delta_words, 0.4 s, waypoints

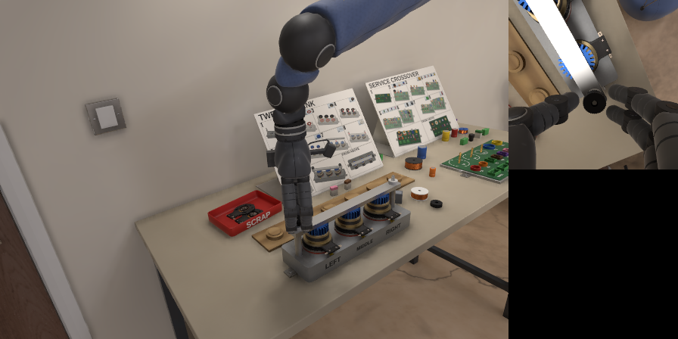R 48 385 609, 0 100 -1, -1 -1 -100, 36, tips 0 -30 176, 15 28 178, -15 29 178. Base. Camera 1382, -4 40 92, 99 11 0

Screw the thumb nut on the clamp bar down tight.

R left 1 near 2 ccw 47t500501500i500500500m500500500 B500500500
